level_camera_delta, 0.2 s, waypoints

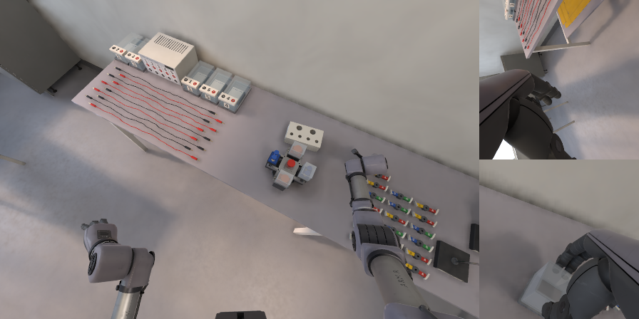R 586 850 297, 0 100 -1, 87 1 49, 42, tips 14 18 124, 23 75 125, 5 75 125, -11 40 60, -27 38 55. L -449 655 -41, -68 63 -36, 24 -27 -93, 96, tips 15 12 123, 26 -105 124, 5 -106 125, -16 -106 122, -40 -102 103. Base. Camera 916, 0 93 36, 100 0 0

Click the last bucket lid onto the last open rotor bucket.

R464459506497484503486t505540486i498479495m500480493r500500497l500500498 L500500500500500500500 B500500500
